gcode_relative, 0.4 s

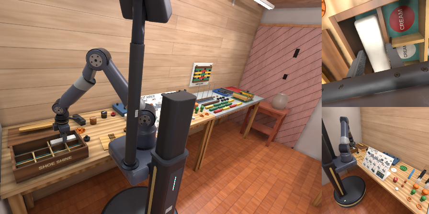R 370 357 67, 17 2 -99, -98 -5 -17, 45. Base. Camera -588 481 688, 68 -62 -39, -62 -77 12

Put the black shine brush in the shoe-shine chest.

G91 G1 X-1.3 Y-0.2 Z1.4 A0.2 B-3.2 C0.0 S45.2
